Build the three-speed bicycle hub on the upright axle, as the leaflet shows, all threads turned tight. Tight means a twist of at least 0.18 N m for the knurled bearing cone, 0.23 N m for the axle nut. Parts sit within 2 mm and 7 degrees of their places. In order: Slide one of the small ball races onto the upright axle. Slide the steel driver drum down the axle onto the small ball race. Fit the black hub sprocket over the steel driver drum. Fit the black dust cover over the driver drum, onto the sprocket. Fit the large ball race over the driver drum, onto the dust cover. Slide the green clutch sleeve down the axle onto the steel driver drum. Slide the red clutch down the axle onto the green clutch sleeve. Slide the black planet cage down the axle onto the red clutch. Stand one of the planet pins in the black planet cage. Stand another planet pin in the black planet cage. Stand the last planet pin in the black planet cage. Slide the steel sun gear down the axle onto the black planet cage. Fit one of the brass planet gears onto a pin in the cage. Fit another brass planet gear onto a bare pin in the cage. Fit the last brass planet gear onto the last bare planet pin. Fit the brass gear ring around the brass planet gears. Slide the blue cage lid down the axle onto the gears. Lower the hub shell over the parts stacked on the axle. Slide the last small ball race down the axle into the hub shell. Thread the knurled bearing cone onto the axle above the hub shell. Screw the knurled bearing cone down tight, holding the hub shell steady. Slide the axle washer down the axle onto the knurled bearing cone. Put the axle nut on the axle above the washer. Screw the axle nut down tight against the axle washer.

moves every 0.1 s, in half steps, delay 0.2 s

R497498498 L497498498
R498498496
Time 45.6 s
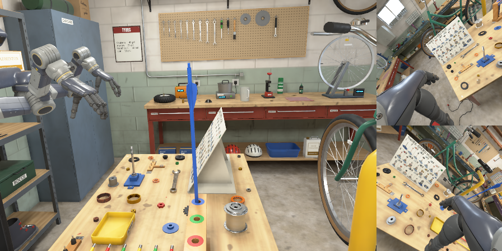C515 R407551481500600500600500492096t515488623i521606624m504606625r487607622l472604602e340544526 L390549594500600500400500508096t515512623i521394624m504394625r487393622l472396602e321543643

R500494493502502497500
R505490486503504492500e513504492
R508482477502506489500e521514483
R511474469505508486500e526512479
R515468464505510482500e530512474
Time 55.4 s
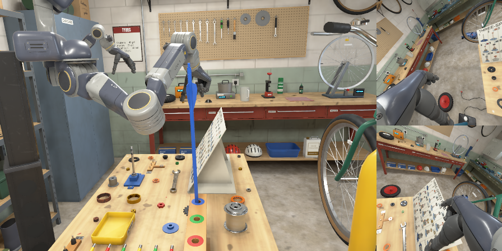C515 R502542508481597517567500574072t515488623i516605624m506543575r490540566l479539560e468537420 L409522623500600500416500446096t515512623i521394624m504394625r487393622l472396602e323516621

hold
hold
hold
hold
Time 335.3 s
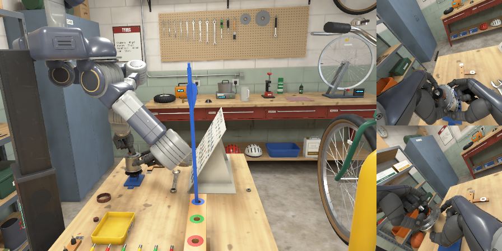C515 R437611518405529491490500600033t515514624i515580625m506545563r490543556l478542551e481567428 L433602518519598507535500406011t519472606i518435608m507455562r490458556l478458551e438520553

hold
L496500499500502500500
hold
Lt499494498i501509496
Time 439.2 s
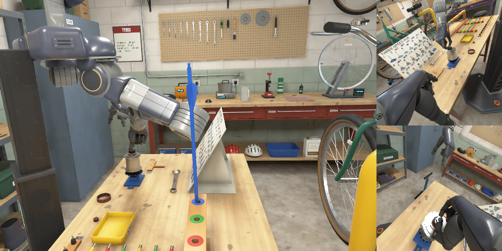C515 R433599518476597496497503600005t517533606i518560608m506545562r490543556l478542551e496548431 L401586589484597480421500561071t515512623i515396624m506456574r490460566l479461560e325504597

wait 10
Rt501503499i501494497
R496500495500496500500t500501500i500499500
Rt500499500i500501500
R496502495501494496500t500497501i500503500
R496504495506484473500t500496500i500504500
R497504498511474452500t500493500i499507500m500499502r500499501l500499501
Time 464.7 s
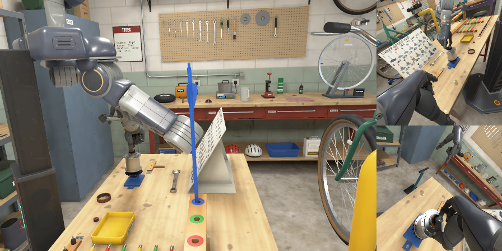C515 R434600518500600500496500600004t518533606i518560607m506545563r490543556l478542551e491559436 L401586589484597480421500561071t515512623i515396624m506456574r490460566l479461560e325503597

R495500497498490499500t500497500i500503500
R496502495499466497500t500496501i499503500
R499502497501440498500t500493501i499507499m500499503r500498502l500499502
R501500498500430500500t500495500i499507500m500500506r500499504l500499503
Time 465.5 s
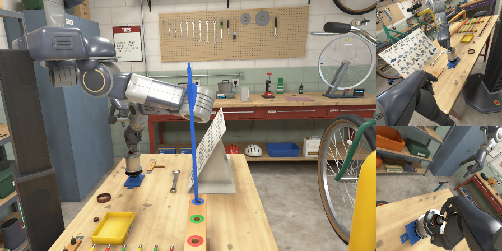C515 R434600517501600499440501580017t518525607i517570607m506544569r490541561l478539554e505526447 L401586589484597480421500561071t515512623i515396624m506456574r490460566l479461560e325503597

R499498502500442500500i500498500r500500502l500499502e499524516
R497498498500430500500i500499500l500500502e495570511
R496498495501410503500m500500501r500500502
R497498498501400503500
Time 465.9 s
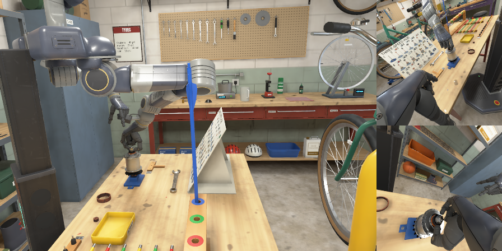C515 R434600519501600499414501550016t517525607i517569608m506543573r490541564l478539558e505522453 L401586589485597479421500561071t515512623i515396624m506456574r490460566l479461560e325503597

R496500499500398500500r500499501l501500501e483516597
R496500499500398500500
R497500498500398500500e469494607
R496500495501398498500
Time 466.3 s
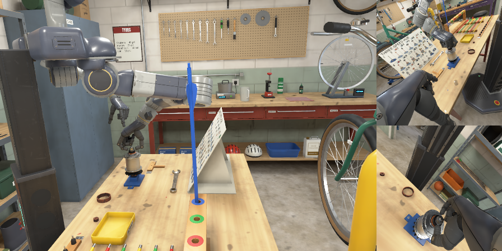C515 R433600518500600500402500481016t517525607i517569608m506543574r490541565l478539559e503531467 L401586589484597480421500561071t515512623i515396624m506456574r490460566l479461560e325503597

R499500494501398498500e454484600
R499500494501398498500e451468595
R499500497501398498500t500501500i500499500e447466585
R499500497498406499500t501505500i501495500
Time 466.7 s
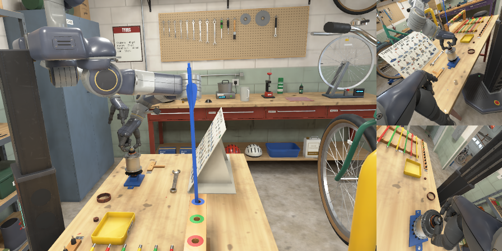C515 R433600518500600500444500417016t517525607i517569608m506543574r490540566l479539560e495530489 L401586589484597480421500561071t515512623i515396624m506456574r490460566l479461560e325503597

R501500496498420499500e456490550
R499500494500448500500i501495500
Ri500499500
Rt500501500
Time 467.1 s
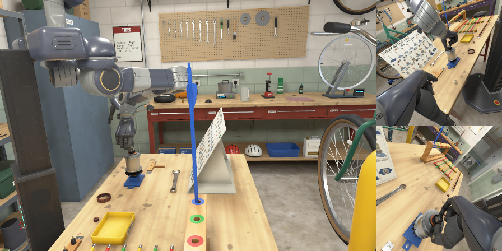C515 R433600518500600499517499401010t518529607i518565608m506543574r490540566l479539560e483524506 L401586589485597479421500561071t515512623i515396624m506456574r490460566l479461560e325503597

R501500498501504498500t500502500i500500499
R500500500500522500500t500503500
R498500499500550500500t500503500e525504474
R499500497500574500500t500503500
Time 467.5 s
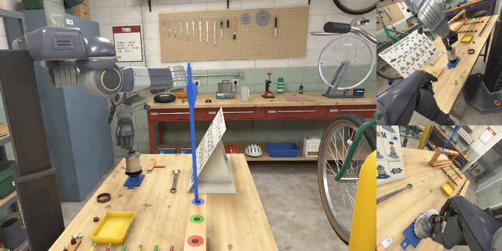C515 R433600518500600500518500402008t518531607i518565608m506543574r490540566l479539560e484525505 L401586589484597480421500561071t515512623i515396624m506456574r490460566l479461560e325503597

R502500497500588500500t500499499e545516441
R502500497502596501500t500501498i500497499m500500499l500500499
R502498497502598501500t501505497i501494498m500500497r500500497l500500497e549514417
R501498496500600500500t502509496i502491496e545506412
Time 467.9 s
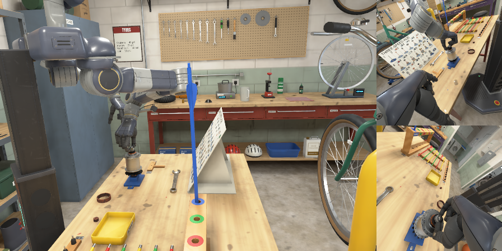C515 R433600518500600499469500405006t517532607i518565608m506543574r490540566l479539560e490527497 L401586589485597479421500561071t515512623i515396624m506456574r490460566l479461560e325503597

R501498496500600500500m500500497r500500497
R499498497502598501500t501509496i501492497m500500497r500500497l501500498e534504400
R499498497502598501500m500500497l501501498
R501498496500600500500m500500497r500500497l501501498e519484407
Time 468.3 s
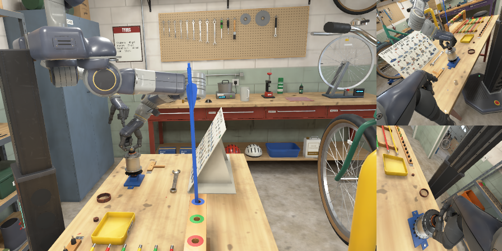C515 R433600519501600500408500461003t517534605i519561606m506543571r490540563l479539557e502529472 L401586589484597479421500561071t515512623i515396624m506456574r490460566l479461560e325503597

R501500496500600500500t502509496m500500497r500500497l500500498
R499500497501590498500m500500497l500500498e510462439
R499500497503576499500
R499500494502566501500m500500497r500501498l500501498e499506456
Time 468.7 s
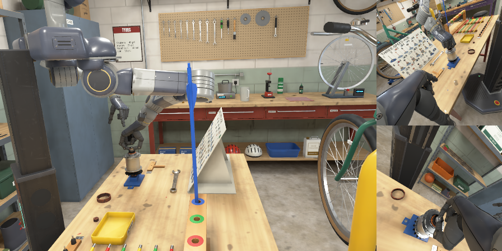C515 R434600518501600499406501535003t516534605i518561606m506543567r491540559l479540554e505523455 L401586589485597480421500561071t515512623i515396624m506456574r490460566l479461560e325503597

R497500493500566500500e493560439
R497500493500568500500
R498500496500572500500m500501499r499501499l500501499
R498502496498582499500
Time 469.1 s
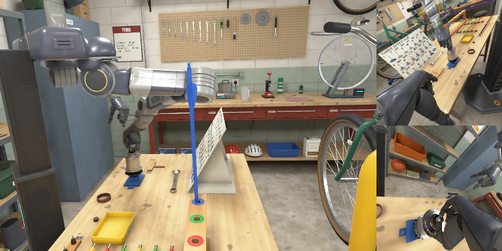C515 R434600518500600499431501573003t516534606i518561607m507543564r491540557l479541552e505527447 L401586589484597479421500561071t515512623i515396624m506456574r490460566l479461560e325503597

R498502496499592497500
R498500496499598497500m500501500r500502499
R498500496499600497500
R499500497499590497500
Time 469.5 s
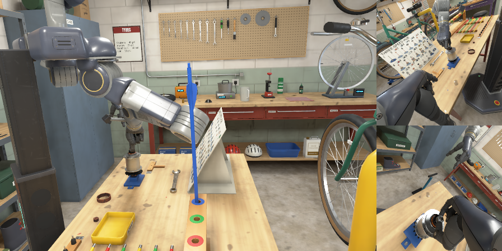C515 R434600518499600500486500599003t516534605i518561607m506544563r490541556l478542551e493555436 L401586589484597480421500561071t515512623i515396624m506456574r490460566l479461560e325503597

R499500497499576497500
R498500496498548499500
R498500496497520498500
hold
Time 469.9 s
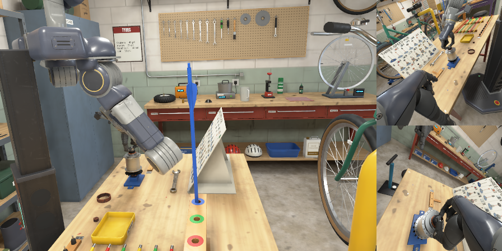C515 R434600518499600501551499586004t516534606i518560607m506545563r490543556l478542551e473579443 L401586589484597480421500561071t515512623i515396624m506456574r490460566l479461560e325503597

hold
hold
hold
R499500497
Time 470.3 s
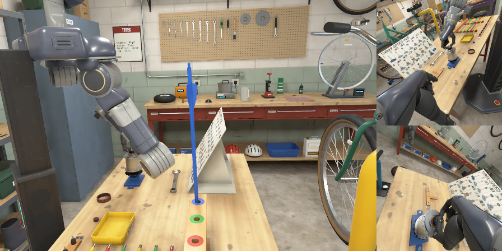C515 R434600518500600500558500581004t516534606i518560607m506545563r490543556l478542551e469582445 L401586589484597480421500561071t515512623i515396624m506456574r490460566l479461560e325503597

hold
hold
R499500497500498500500t502505498i501496498
R499500497500496500500t499500500i500499500
R499500497500496500500t500498500i500501500
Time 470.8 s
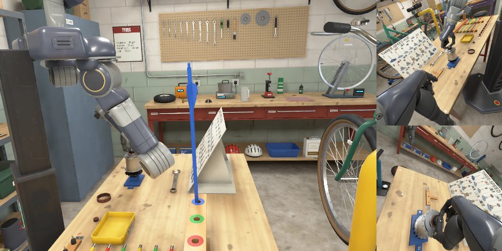C515 R434600518500600500558500582004t516534606i518560607m506545563r490543556l478542551e469582445 L401586589484597480421500561071t515512623i515396624m506456574r490460566l479461560e325503597

R499500497500494500500t500497500i500503500
R499500497500486500500t500496502i499504500
R499500497500476500500t500493501i499506500m500499503r500499502l500499501
R499500497500470500500i499505500m500499506r500497503l500498504
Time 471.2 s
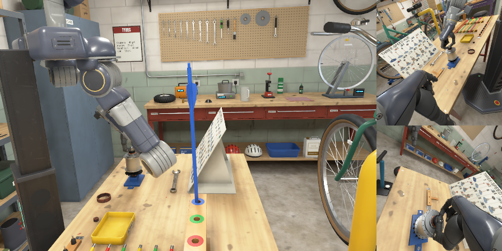C515 R434600518500600500554500584007t516531606i518563607m506545563r490543556l478542551e470581445 L401586589484597480421500561071t515512623i515396624m506456574r490460566l479461560e325503597

R501500496500472500500t501503500i500496501m500499511r500498510l501498508
R499498497500484500500i500496501
R499498497500496500500t501505499i500495500r500500506
R497500498500502500500t501501498i501498498
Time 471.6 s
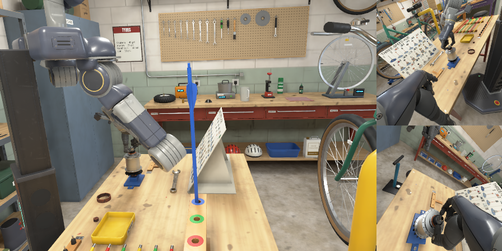C515 R434600518500600500536500593011t517528608i517565609m507543573r490540564l479539558e478574441 L401586589484597480421500561071t515512623i515396624m506456574r490460566l479461560e325503597

R498500499500506500500t501505497i501494497m500500498r500500499l500500499
R498500496502514501500t501507496i502491495m500500497r500500497l500500497
R499500494502524501500t501508497i502490496m500500497
R498500496500528500500t501508497m500500497r500500497
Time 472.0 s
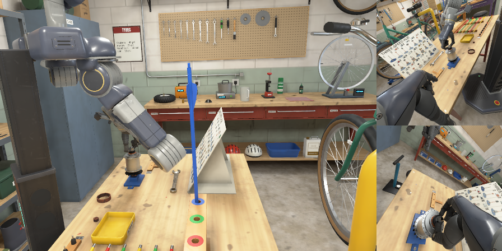C515 R434600518500600500539500592007t517531606i518562607m507544573r490540565l479539559e478575442 L401586589484597479421500561071t515512623i515396624m506456574r490460566l479461560e325503597

R498498496498526499500i501492497m500500497r500500497l501501498
R498498496500516500500i501491497m500500497l501501498
R499500497500506500500m500500497r500500497l501501498
Rm500500497r500500497l500500498
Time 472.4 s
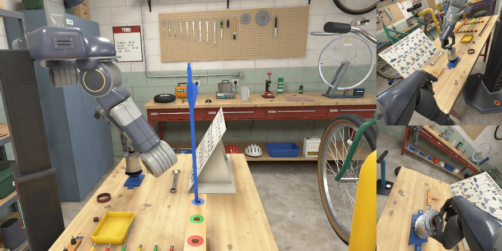C515 R434600518500600500555500583004t517534605i518561607m507544569r490540561l479540556e471581445 L401586589484597480421500561071t515512623i515396624m506456574r490460566l479461560e325503597

Rm500500497l500500498
hold
Rt501508496m500500497r500501498l500501498
hold
hold
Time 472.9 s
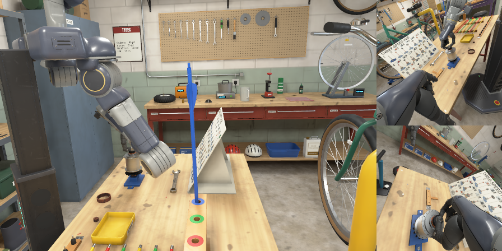C515 R434600518500600500556500583004t518533606i518561607m507544565r490540558l479540553e470581445 L401586589484597480421500561071t515512623i515396624m506456574r490460566l479461560e325503597

Rm500501499r499501499l500501499
hold
hold
Rr500502499
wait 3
Rt501507497
Rt501503498i501496498
R498500496500498500500t500499500i500500501
R498500496500496500500t500498500i500502500
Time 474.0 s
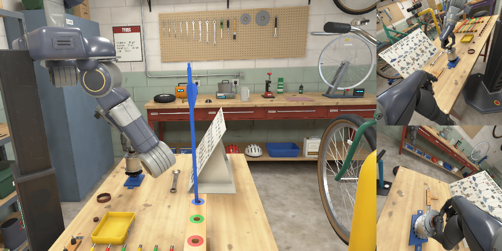C515 R434600518500600500556500583004t518533606i518561607m507545563r490543555l478542551e470581445 L401586589484597480421500561071t515512623i515396624m506456574r490460566l479461560e325503597

R499500497500490500500t500497500i500503500
R501500498500466500500t500496502i500504500
R501500498500438500500t499494500i499505500m500499503r500498502l500499502
R501500498502416501500t499495500i499504500m500499507r500499503l500499503
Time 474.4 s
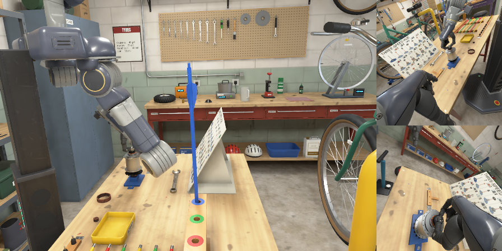C515 R434600518500600499550501587008t518531605i518564607m507545563r490543555l478542551e475578443 L401586589485597480421500561071t515512623i515396624m506456574r490460566l479461560e325503597

R501500498502404501500t499497500m500498507r500498507l501498506
R499498497502400501500m500499507r500500505l500499503
R498498499501404503500m500500505r500499503l500499502
R499496502501416503500r500500502l500500502
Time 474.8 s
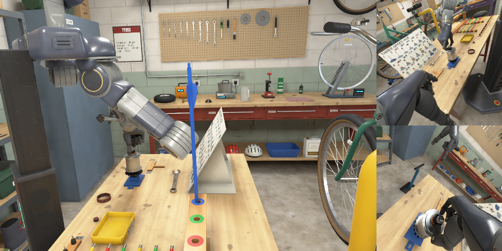C515 R434601518501600499496501600015t517526606i517568607m507543568r490542559l478541554e490560437 L401586589484597480421500561071t515512623i515396624m506456574r490460566l479461560e325503597

R498494503503430502500m500501502r500500502
R499496502503438502500r500500502e520396559
R502498501502440501500r500500502l500500502e507438551
R501498503502438501500e500492536
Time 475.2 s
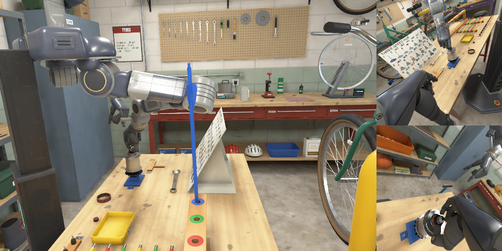C515 R434600518501600499437501577015t517525607i517568607m507543573r490541563l478540557e505528446 L401586589484597480421500561071t515512623i515396624m506456574r490460566l479461560e325503597

R497498501500436500500r500500502
R495498497499432502500r500499501l501499501
R497500498499418502500
R497500498502404501500e485530579
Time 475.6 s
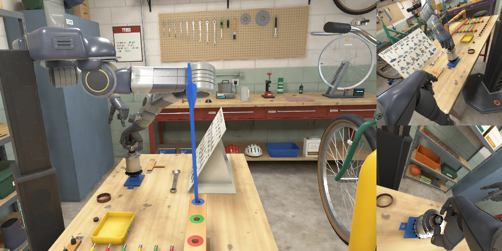C515 R434600518501600500406501534015t517525607i517568607m507544574r490541565l478540559e505525457 L401586589484597480421500561071t515512623i515396624m506456574r490460566l479461560e325503597

R495500497502396501500e479510599
R495500497500394500500
R497500498498396499500e462498607
R498500496500396500500e454490604
